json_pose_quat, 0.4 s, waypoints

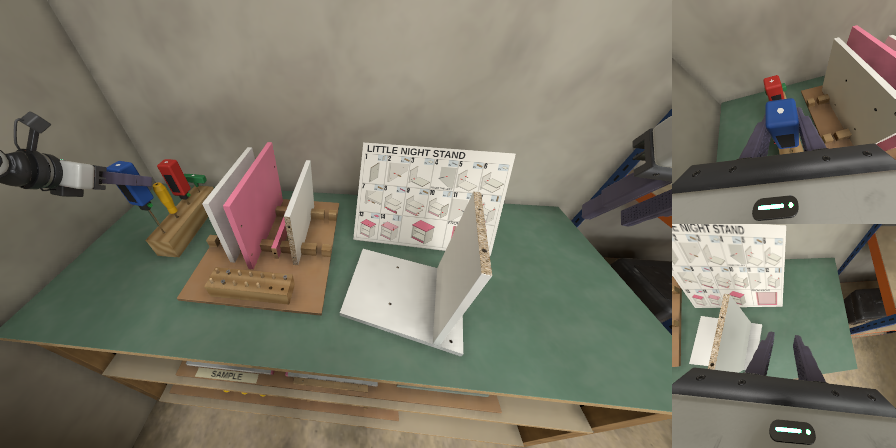R 460 -363 357, 46 -14 -88, -25 -97 2, 36. L 629 563 242, 78 -11 -61, -14 -99 0, 42. Base. Head 6 43. Camera 152 8 589, 72 7 -69, 10 -100 0
{"right": {"position": [0.460, -0.363, 0.357], "rotation": [0.041, 0.961, -0.119, 0.245], "gripper": 0.036}, "left": {"position": [0.629, 0.563, 0.242], "rotation": [0.031, 0.896, -0.066, 0.438], "gripper": 0.042}, "base": [0.000, 0.000, 0.000], "head": [0.100, 0.758]}

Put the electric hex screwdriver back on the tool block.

{"left": {"position": [0.629, 0.563, 0.226], "gripper": 0.032}}
